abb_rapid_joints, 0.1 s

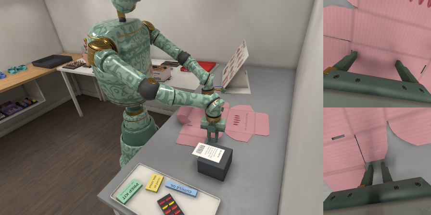R joints 72 20 -91 49 101 -82 -33, 575 -207 12, -1 -1 -100, 100 -2 -1, 23. L joints 57 6 -69 64 75 -99 82, 517 34 16, 9 0 -100, -2 -100 0, 109. Torso joints 346. Base. Camera 691 -937 671, -39 76 -52, 92 38 -13
T_ROB_R: MoveAbsJ [72.3,19.9,-90.6,49.4,101.0,-82.2,-33.3], vmax, fine, tool0;
T_ROB_R: g_MoveTo 22.6;
T_ROB_L: MoveAbsJ [57.3,6.2,-69.4,64.4,75.3,-98.8,82.3], vmax, fine, tool0;
T_ROB_L: g_MoveTo 109.4;
Set_torso [345.7];
Set_base [0.0,0.0,0.0];

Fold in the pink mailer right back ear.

T_ROB_R: MoveAbsJ [72.1,19.3,-90.7,48.5,101.0,-82.3,-33.9], vmax, fine, tool0;
T_ROB_R: g_MoveTo 23.0;
T_ROB_L: MoveAbsJ [56.8,6.0,-69.6,63.4,74.8,-97.8,81.4], vmax, fine, tool0;
T_ROB_L: g_MoveTo 110.0;
Set_torso [344.8];
Set_base [0.0,-0.2,0.0];
